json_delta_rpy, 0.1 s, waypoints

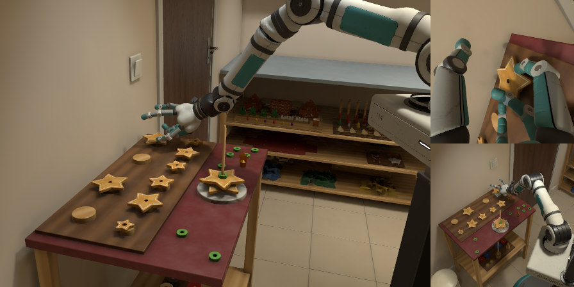R 663 -539 62, 76 -34 -55, -17 72 -68, 85, tips 0 -93 146, 45 -14 147, -7 -9 126, -28 38 147, -86 -28 147. Base. Camera 684 790 566, -14 -91 -38, -99 14 4

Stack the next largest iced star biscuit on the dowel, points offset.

{"arm": {"position": {"x": 7.6, "y": -3.6, "z": -12.7}, "rotation": {"roll": -0.3, "pitch": 0.0, "yaw": 0.3}, "thumb": {"thumb_x": 0.0, "thumb_y": -0.1, "thumb_z": 0.0}, "index": {"index_x": -0.6, "index_y": 0.2, "index_z": 0.1}, "middle": {"middle_x": 0.7, "middle_y": 1.4, "middle_z": 3.5}, "ring": {"ring_x": -0.3, "ring_y": -0.2, "ring_z": 0.3}, "little": {"little_x": 0.1, "little_y": 0.0, "little_z": 0.0}}, "base": {"forward": -0.1, "left": 0.9, "turn_left": 0.0}}
